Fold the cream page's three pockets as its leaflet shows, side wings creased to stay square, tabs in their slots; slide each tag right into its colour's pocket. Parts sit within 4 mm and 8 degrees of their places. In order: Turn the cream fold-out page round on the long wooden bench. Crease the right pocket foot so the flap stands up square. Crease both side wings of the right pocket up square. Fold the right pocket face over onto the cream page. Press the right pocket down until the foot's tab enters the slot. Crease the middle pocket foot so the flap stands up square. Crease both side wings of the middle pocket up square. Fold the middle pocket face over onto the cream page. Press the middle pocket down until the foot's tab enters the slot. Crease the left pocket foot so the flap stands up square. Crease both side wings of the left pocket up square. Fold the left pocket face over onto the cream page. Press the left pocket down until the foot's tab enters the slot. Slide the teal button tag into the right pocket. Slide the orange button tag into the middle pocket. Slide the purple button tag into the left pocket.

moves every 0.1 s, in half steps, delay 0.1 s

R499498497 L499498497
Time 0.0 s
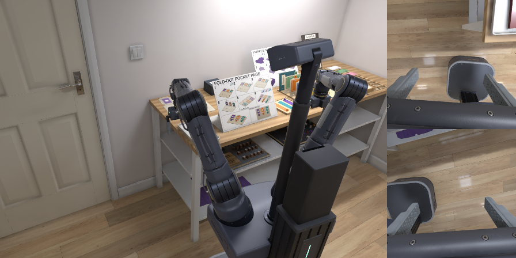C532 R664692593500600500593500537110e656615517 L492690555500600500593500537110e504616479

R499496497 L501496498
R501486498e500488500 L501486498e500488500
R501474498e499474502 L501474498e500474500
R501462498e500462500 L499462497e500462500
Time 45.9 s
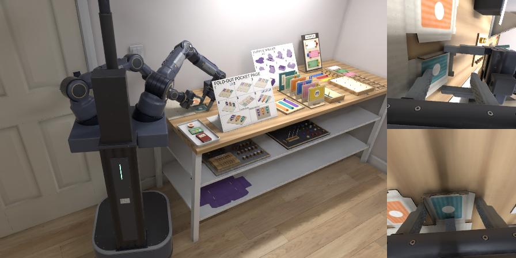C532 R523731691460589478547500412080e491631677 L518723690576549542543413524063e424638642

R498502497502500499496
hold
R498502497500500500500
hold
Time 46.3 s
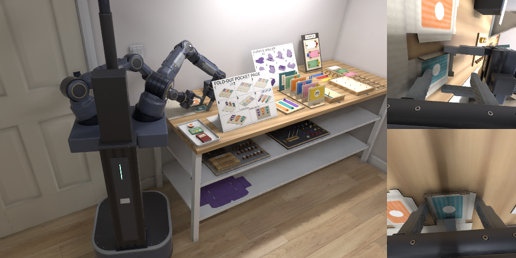C532 R523731691460589479547500412078e491631677 L518723690576549542543413524063e424638642

hold
R496500498497500499500
R497498499495500496500
R497496499492500496500
R497496499493500497496
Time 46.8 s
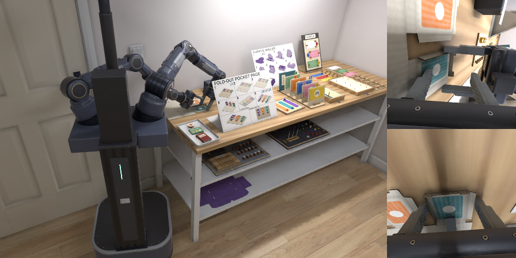C532 R523731691461589477547498412078e491631677 L518723690576549542543413524063e423638642

R497496499495500496500
R496494501495500496500
R496494501493500497500
R497494502494500499496
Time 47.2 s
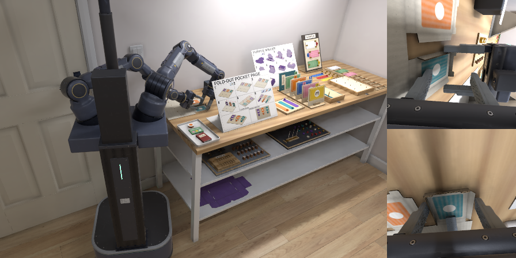C532 R523731691463589473547493412077e489631678 L518723690576549542543413524063e424638642

hold
R496496501
R496496501502500499500
hold
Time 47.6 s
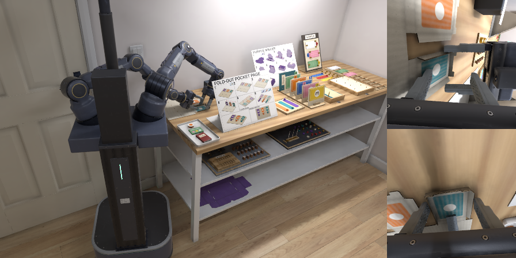C532 R523730692464589471547490412075e488632678 L518723690576549542543413524063e424638642

R497496499
hold
hold
R497496499505502504500
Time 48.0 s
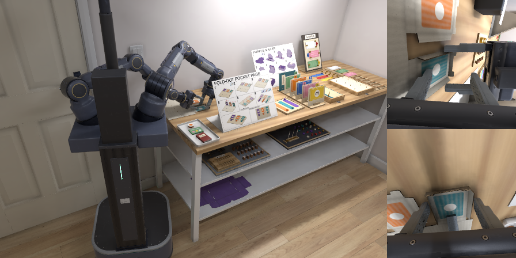C532 R523730692465589471547490412074e488632678 L518723690576549542543413524064e424637642

R497496499511502505500
R497496499512500507500
R497496502512500507500
hold
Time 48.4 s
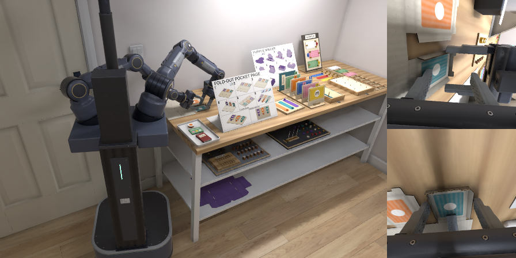C532 R523730692461589476547497412074e489630677 L518723690576549542543413524064e424638642

hold
R496500501503500501500
hold
hold
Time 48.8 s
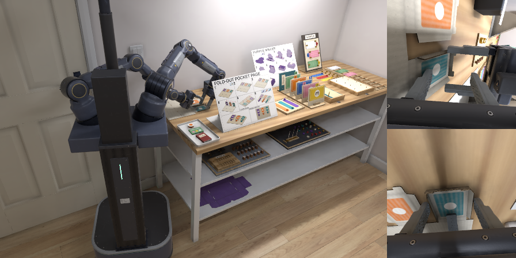C532 R523730692461589478547499412074e490629677 L518723690576549543543413524063e424638642

R496500501501500502490
R496500501501500502490
R496500501501500502490
hold
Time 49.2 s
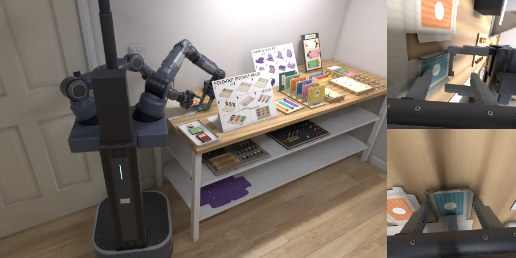C532 R523730692460589478547499412073e490629677 L518723690576549543543413524063e424638642

R496500501503500501490
R497500499503502501490
R497500499501502502490
R497500499500500500489
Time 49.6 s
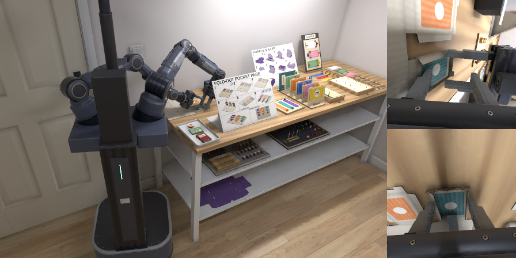C532 R523730692460589479547500412052e490629677 L518723690576549542543413524063e424638642

hold
hold
hold
R499498498 L499498498500500500500
hold
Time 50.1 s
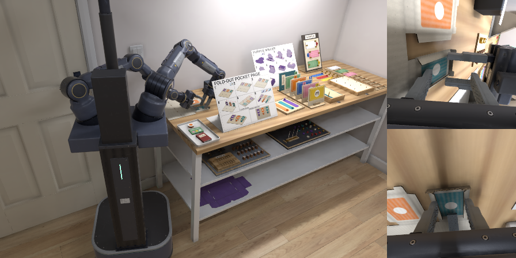C532 R523729692460589479547500412045e490629677 L518723690576549542543413524063e424638642

hold
hold
hold
hold
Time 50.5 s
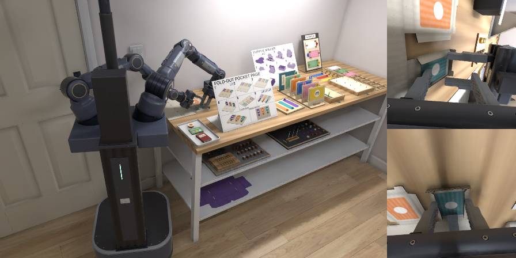C532 R523729692460589479547500412045e490629677 L518723690576549543543413524065e424637642

R499508498 L498506497
R499516498 L497510495498502501500
R499516498 L497510495
R499514498 L497510495
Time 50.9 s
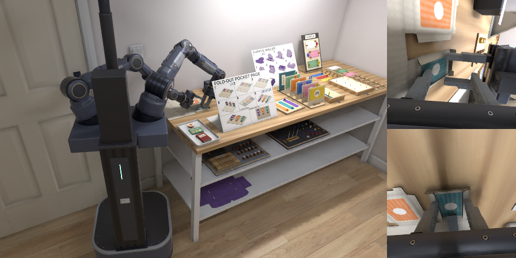C532 R523730692460589479547500412044e491630677 L518723690576549542543413523064e423638642

hold
R499508498
R499496498
R499482498 L497508495
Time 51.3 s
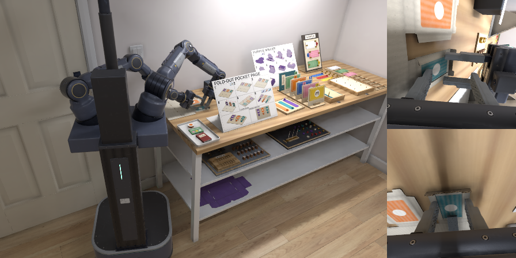C532 R523731692460589479547500412044e491630677 L518723690576549542543413523063e423638642

R503462501501500497500 L498500497498502501500
R504450502 L499492498
R503462501501500497500 L499492498
L498494497500502500500
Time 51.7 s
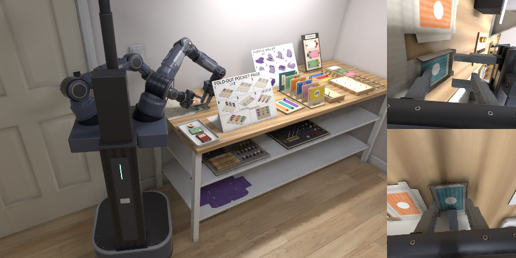C532 R524724693461590479547500412045e490625676 L518723690576550541544413524065e422637643

L498496497
hold
hold
hold
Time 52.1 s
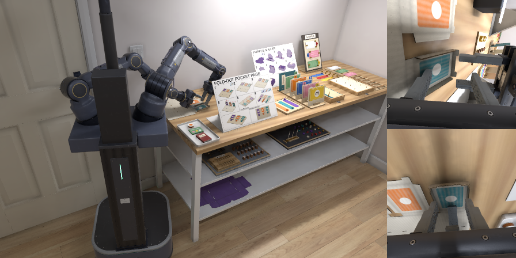C532 R524723693461590479547500412045e490624675 L518722690577550540544413523065e422637644

hold
R508484502504500495540 L467480498
R517468508507500488540 L431464498500498500500
R523464509507500486540 L407466505
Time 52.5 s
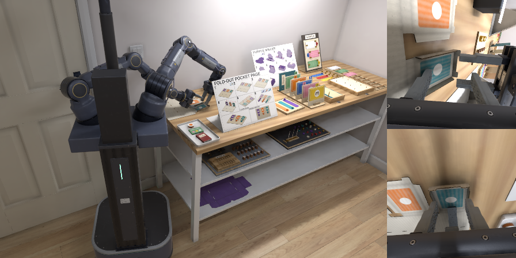C532 R525722693462590480547500412045e489623675 L515721690577550540544413523065e420635644

R524472508506498487540 L399486508e440456536
R533490499507498486537 L394500511
R538504489508500487500e502500499 L395506508
R541512482508500487500 L392508508
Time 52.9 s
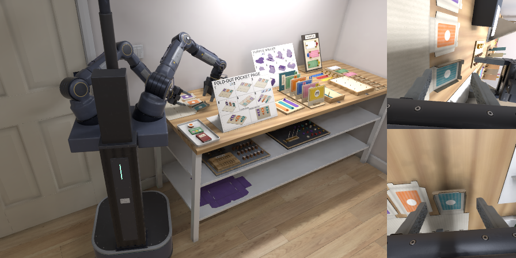C532 R530717695472595484548500412085e488618674 L495717691576550541544413524065e407623651

R539514483507500486500 L393508509
R523522487 L393508509e425490531
R502532492500500500500 L402510508e433496526
R490538492498500504500 L440518504
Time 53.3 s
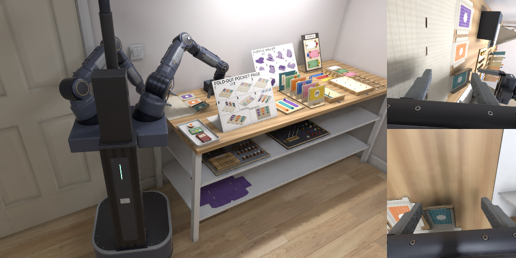C532 R538720692480597489547500412098e490619673 L471719693576550541544413524065e391621659

R489540491498500504500 L477524501
R484536491497500507500 L499520498
R479528487495500511500 L500512500
R473508485493500514500 L499508498
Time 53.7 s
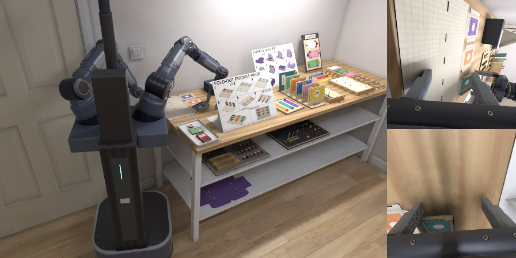C532 R536729691476596487548500412098e492625675 L464723694576550541544413524064e386623662

R467488483491498516500 L499508498
R471468486491486516500
R476456490493472514500
R485456496494464509500
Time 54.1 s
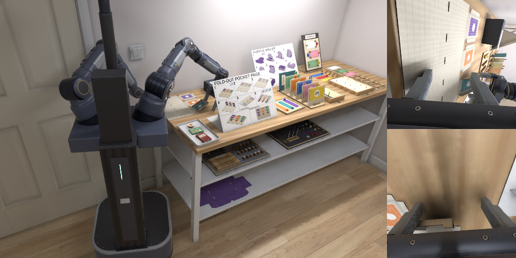C532 R531728688467592480551500414098e493626675 L464723694577550541544413524063e385623662

R489460498494462506500e479492505
R489464498497462502500e476490507
R486468497498464501500e472482505
R481470496502464499500
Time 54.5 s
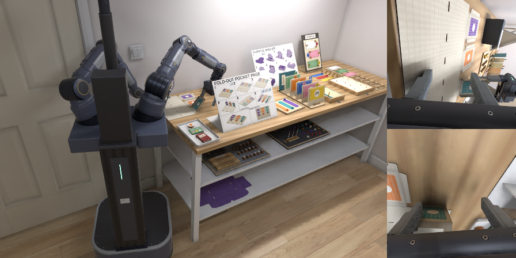C532 R528719687469590468572500431098e489623675 L464723694577550541544413524063e385624662

R478472496507464496500
R471476493510464493500
R468482492512466492500
R466488492513466494500
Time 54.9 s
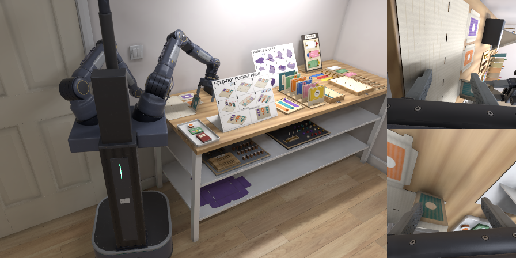C532 R524714687481592465588500452098e480614674 L464723694577550541544413524063e386624662

R466492492514466496500
R464498493513466498500
R462504494513466501500
R459512493514466503500e482474483
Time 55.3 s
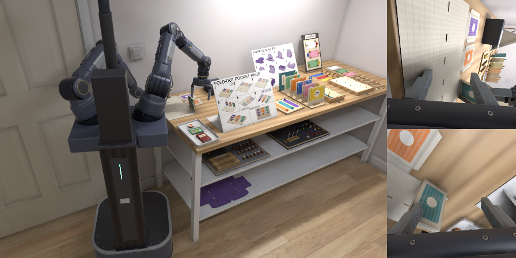C532 R516713685492595471597501476098e472604670 L464723694577550541544413524063e386624662

R459516493515466504500e489478483
R461520495514468507500e500482486
R463522496514468510500e511486488
R464526497514466510500
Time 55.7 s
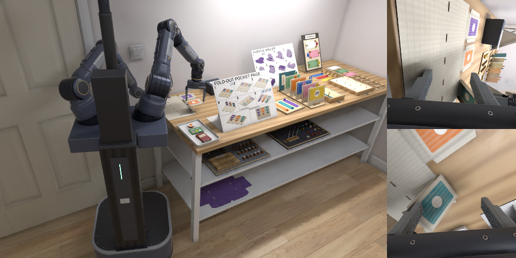C532 R508716684495598480600505501098e470599666 L464723694577550541544413524063e386624662

R468528500514468510500
R471528503512468511500
R473530503512466514500
R476530504512466514500
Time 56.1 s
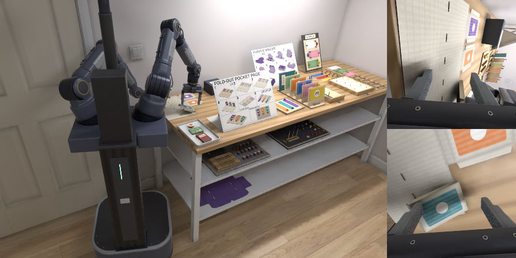C532 R501722684492599488596511526098e475598664 L464723694576550541544413524063e386623662

R482526505509470513500
R488516503506482508500
hold
hold
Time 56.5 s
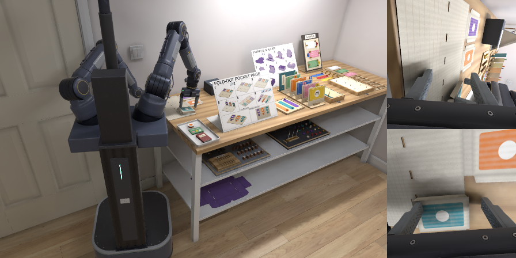C532 R498728685485598491587518547098e482600664 L464723694576550541544413524063e386623662

hold
R486504493
R474508486
R473508485
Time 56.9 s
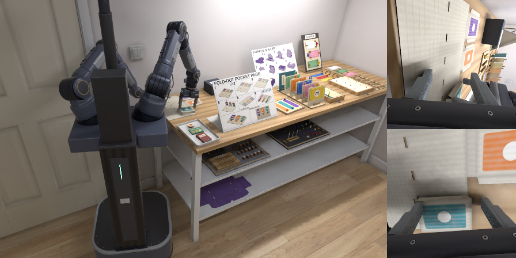C532 R496729685485598491587518547098e482600664 L464723694576550541544413524063e386624662

R481504489
R488502493
R492500496
R491500494
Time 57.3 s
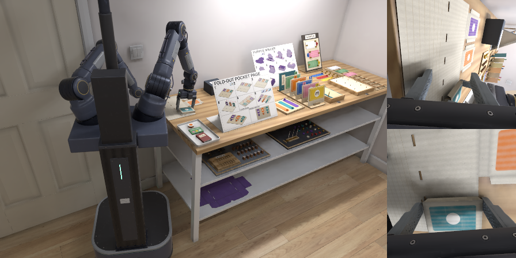C532 R493730683485599492587517546099e481600664 L464723694576550541544413524063e386624662

R491498494
R492498496
R492498496
hold
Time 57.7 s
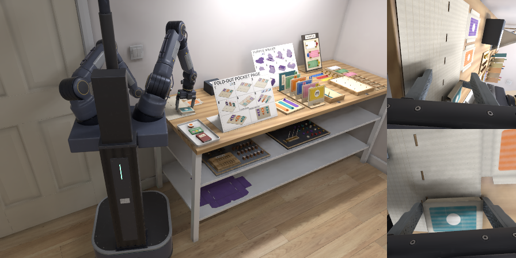C532 R492730682485599492587517546100e481599664 L464723694576550541544413524063e386623662

R492498496
hold
hold
R493502497502498496500
R493506497505498489500
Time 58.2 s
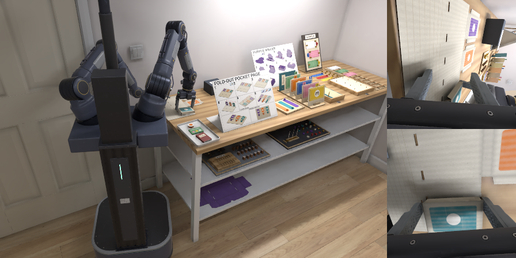C532 R492730682485599492587517546100e480599664 L464723694576550541544413524063e385623662

R492508496507498486500
R492508496508498487500
hold
R493502497502500499500
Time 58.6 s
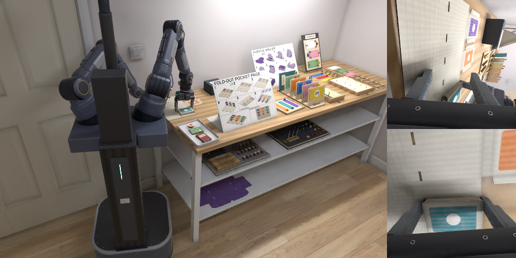C532 R491731682496600497588505547100e477599665 L464723694576550541544413524063e385623662

hold
hold
R495500496496498505494
R495498496496498508500
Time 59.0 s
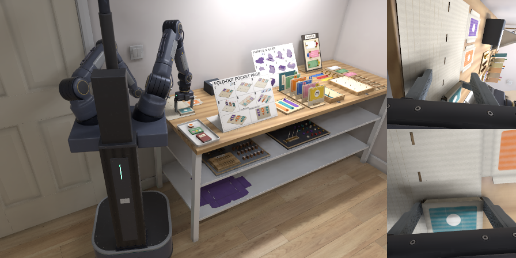C532 R491732682497600498588503547100e476598665 L464723694576550541544413524063e385623662

hold
hold
hold
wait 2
R492502496500500500500
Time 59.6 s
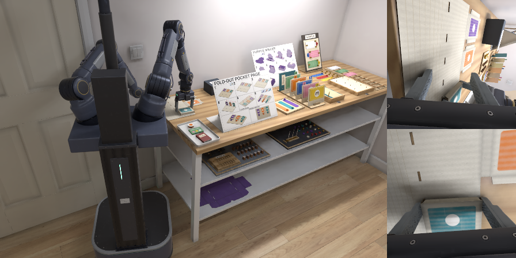C532 R492731682495600497588506547097e477599665 L464723694576550541544413524063e386623662

R492504496504500495500
R492506496504498492500
R492504496503498493500
hold
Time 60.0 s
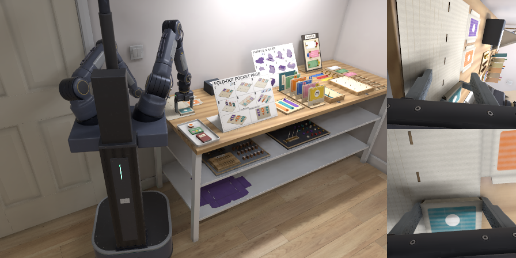C532 R492732682500600500588500547097e475598665 L464723694576550541544413524064e386623662

hold
R493502497502498499500
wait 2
R493502497500498500500 L502492499
R494500494 L502478496
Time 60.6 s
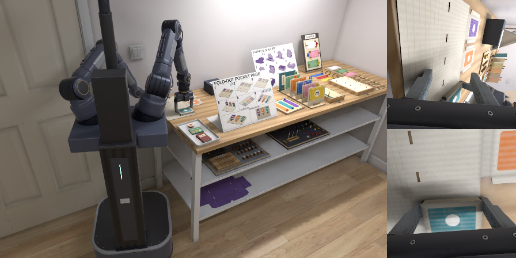C532 R491732682500600500588500547097e475598665 L463723694576550541544414524064e386623662

R499500484 L507478486
R507500471 L509490470
R513500458 L513496458
R513500451 L513498451e535490481
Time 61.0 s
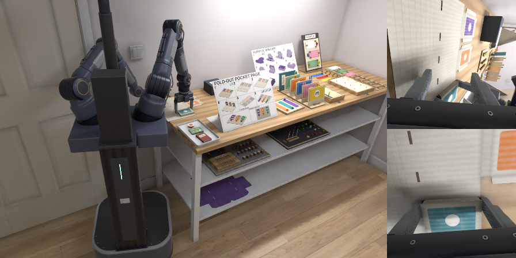C532 R492732678500600500588500548097e477598664 L465720690576550541544413524065e387620660

R514500452500498500500 L512500453
R510500462 L510498464
R505500479 L505498479
hold
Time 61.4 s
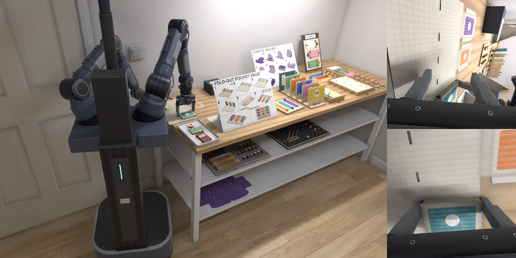C532 R495732669500600500588500548097e484596660 L468720681576550541544413524065e393618657

R499500498
hold
R499500498499500498507
hold
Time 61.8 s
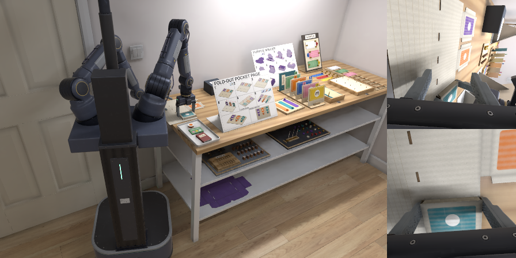C532 R495732669500600500588500548097e485596660 L468720681576550541544413524065e394618657

hold
R499500498502500499500
R499498498
R499492498
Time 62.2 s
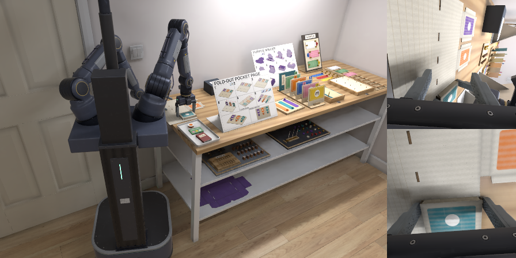C532 R495732669500600500588500548104e484596660 L468720681576550541544413524065e394618657

R499482498500500500500
R499468498
R498462497
R498472497
